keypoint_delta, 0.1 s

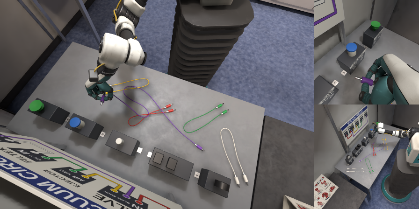R -205 522 212, 13 89 -44, -97 21 14, 3, tips 19 34 106, 18 58 108, 7 45 63, -10 43 56, -22 42 51. Base. Camera 718, 0 94 35, 100 0 0

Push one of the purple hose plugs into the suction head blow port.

R500500500496500501505498500t500504498i501494497m500500501r500500500l500500500 B487465500
